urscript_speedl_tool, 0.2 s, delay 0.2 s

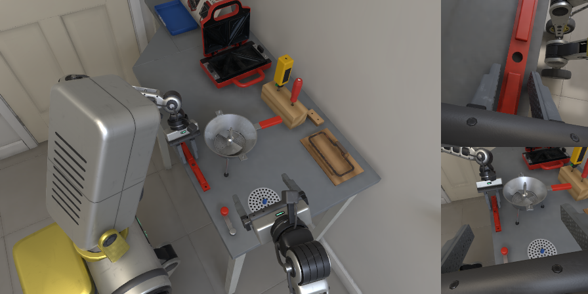R 105 665 329, -27 43 86, 92 -16 36, 110. L -88 977 608, 24 85 -47, -89 0 -46, 35. Base. Camera 1815, 2 83 56, 100 -2 0

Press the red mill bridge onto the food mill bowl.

speedl(in_tool([0.000, 0.000, 0.000, 0.00, 0.00, 0.00]), a=5) # right
rq_move(0) # right
speedl(in_tool([0.000, 0.000, 0.000, 0.00, 0.00, 0.00]), a=5) # left
rq_move(254) # left
set_base([0.000, 0.000, 0.00])
